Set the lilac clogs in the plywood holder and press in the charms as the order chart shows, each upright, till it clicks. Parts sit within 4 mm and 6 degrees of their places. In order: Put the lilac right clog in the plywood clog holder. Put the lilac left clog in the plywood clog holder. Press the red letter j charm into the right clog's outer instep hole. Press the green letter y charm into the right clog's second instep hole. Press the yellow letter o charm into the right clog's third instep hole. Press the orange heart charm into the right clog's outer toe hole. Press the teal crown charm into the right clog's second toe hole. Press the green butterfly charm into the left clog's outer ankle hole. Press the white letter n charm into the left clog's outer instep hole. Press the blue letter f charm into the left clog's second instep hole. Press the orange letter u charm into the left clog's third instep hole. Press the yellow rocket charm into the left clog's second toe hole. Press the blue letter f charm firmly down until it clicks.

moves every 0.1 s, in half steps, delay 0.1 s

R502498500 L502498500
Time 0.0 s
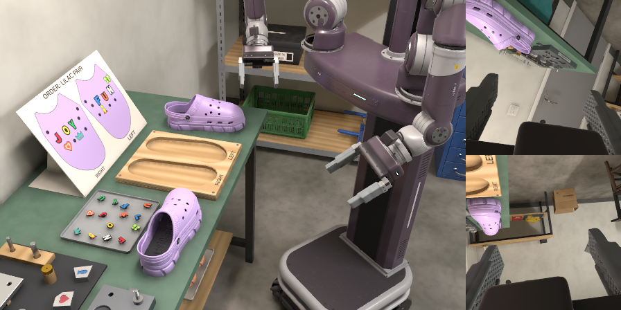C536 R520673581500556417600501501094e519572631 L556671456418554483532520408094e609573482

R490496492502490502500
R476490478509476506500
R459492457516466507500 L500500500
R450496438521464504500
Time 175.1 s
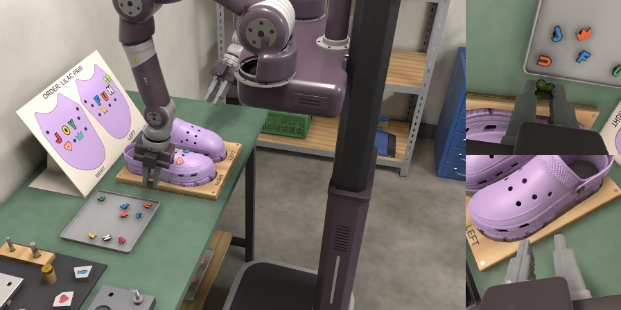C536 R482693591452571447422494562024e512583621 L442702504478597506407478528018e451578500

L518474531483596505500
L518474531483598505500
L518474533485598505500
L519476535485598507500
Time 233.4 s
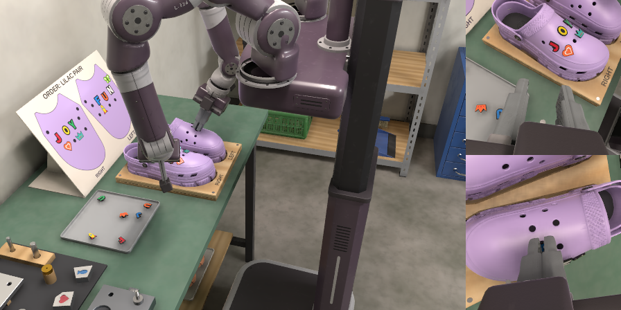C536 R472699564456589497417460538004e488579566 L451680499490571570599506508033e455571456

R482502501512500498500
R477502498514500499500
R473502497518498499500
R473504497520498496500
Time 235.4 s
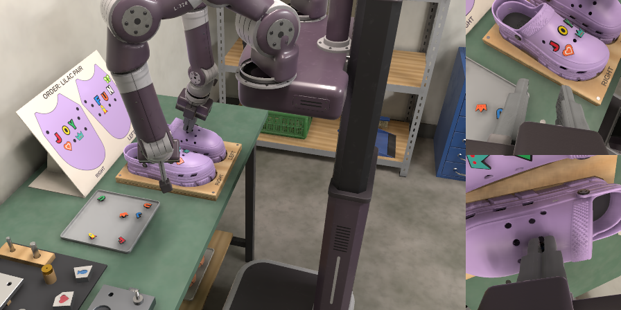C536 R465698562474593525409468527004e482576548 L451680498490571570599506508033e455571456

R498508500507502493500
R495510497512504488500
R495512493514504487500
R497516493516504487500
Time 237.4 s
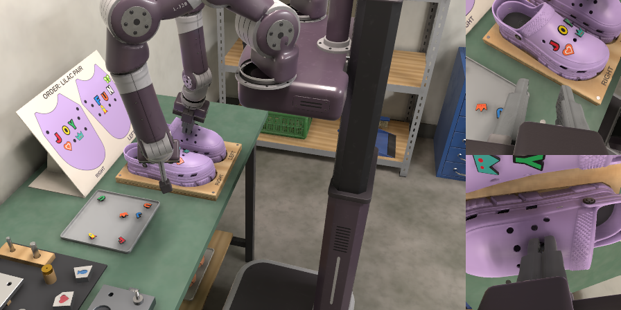C536 R464699561479593530406473519005e479577546 L451680498490570570599506508033e455571457

hold
hold
R506516519502506489500
R506518519498510480500
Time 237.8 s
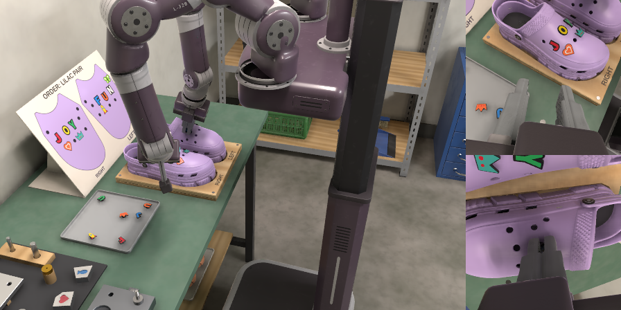C536 R464699561480594529405474519004e479577547 L451680498490570570599506508033e455571457

R506518519498510478500
R506518521499508484500
R506516521500508488500
R508516519500506490500
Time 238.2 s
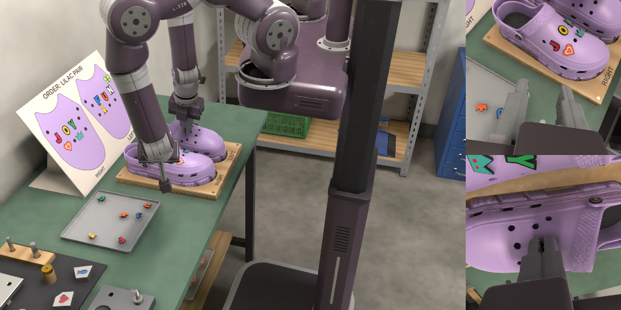C536 R464699561495596526404488526004e474575550 L451680498490571570599506508033e455571457

R508516519504502497500
R508516519507496507500
R508516519509494513500
R508516519507492515500
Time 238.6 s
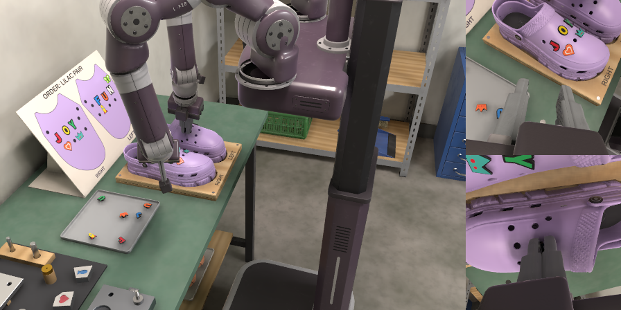C536 R464699561493596527404486525004e474575550 L451680498490570570599506508033e455571457

R506518521510490519500
R506518519510490520500
R505516517507494513500
hold
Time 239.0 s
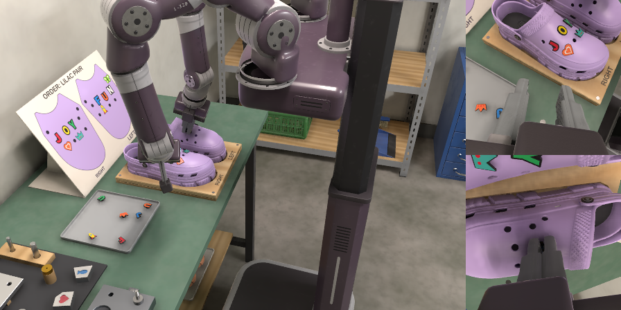C536 R464700562476593529406471518004e479577547 L451680498490570570599506508033e455571457

hold
hold
R503516516502500500500
hold
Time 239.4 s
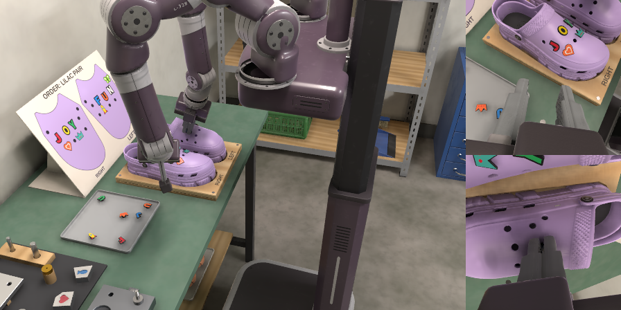C536 R464700562476592530406470517004e479578546 L451680498490570570599506508033e455571457

R503516516502502498500
R503516518497506486500
R504518520496512476500
R504518520496512478500
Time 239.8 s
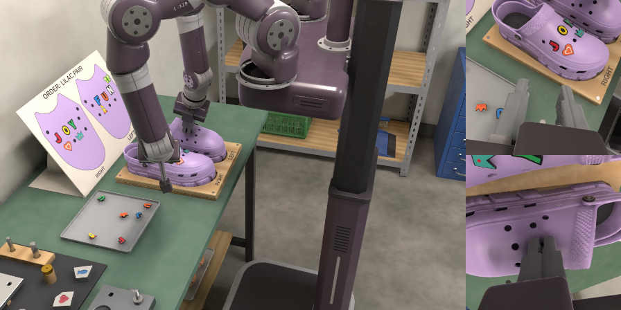C536 R464700562482594530405476519004e478577547 L451680498490570570599506508033e455571457

R504518520499510482500
R504518520501508486500
R503520518502506489500
R505520517508500500500
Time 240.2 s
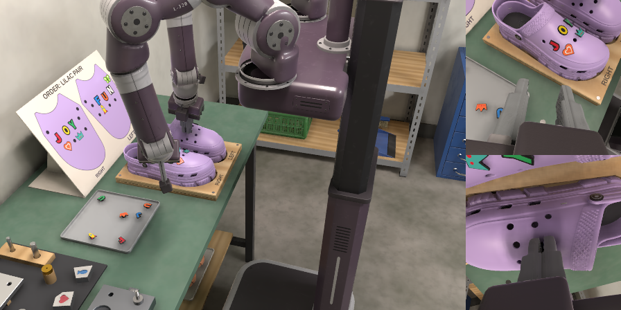C536 R464700562496595530404488526003e473576549 L451680498490570570599506508033e455571457

R503520518516494511500
R503520518523494514500
R503520518524496510500
R501518518520500498500
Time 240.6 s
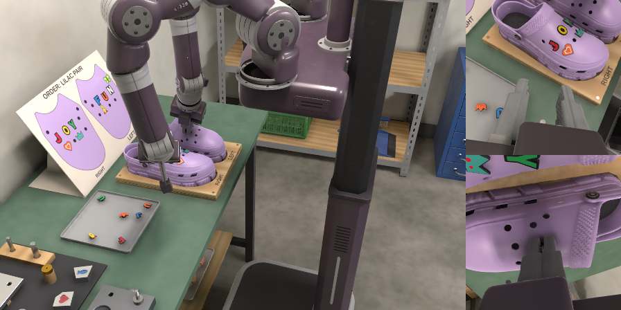C536 R464700562486590542405476520003e476580541 L452680498490570570599506508033e455571457

R503516518515506491500
R503516518512508490500
R503516516514508489500
R503516514522508490500
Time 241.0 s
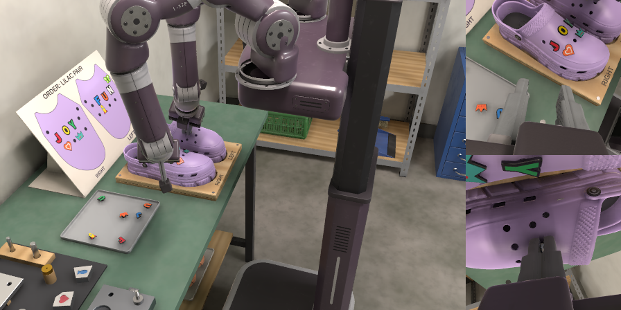C536 R464700562493586550405479522004e477582539 L451680498490571570599506508033e455571457

R505514513527506491500
R505514513519502494500
hold
R505512515502500500500
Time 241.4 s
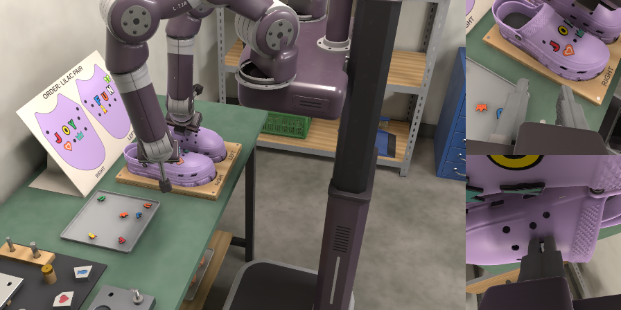C536 R464700562498578562405480523004e478588534 L451680498490571570599506508033e455571457

R505512515
hold
R505510515 L498500502500496498500
R507502505 L493508495498482490500
R507492497502498500500 L488516488496466480495
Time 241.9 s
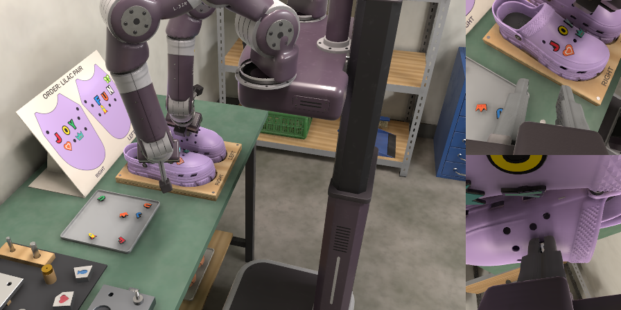C536 R464701561498578562405480523004e478588534 L451680498489571570599506509033e455571457

R511476492504488501500 L486524492494446467500
R510462490507472503520 L489528498491432455500
R508458500510452508500 L492532501488424449500
R507460513504440511500 L489534506488422449500
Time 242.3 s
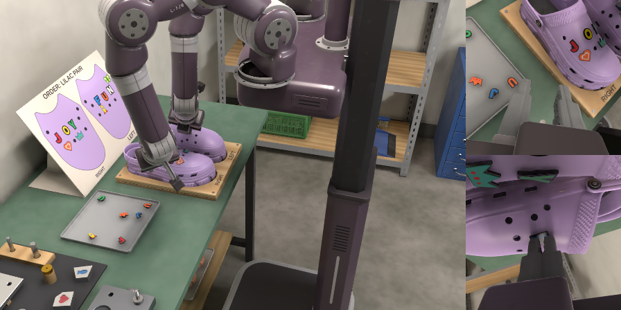C536 R465696560492577564403479513012e481584530 L448685497482576562589485543028e454573458

R513472534482446512500 L487536509489422453500
R524486550458464506500 L488536510488420456500
R532498553441492501500 L488534510488418459500
R533500545433514500500 L488536510489416463500
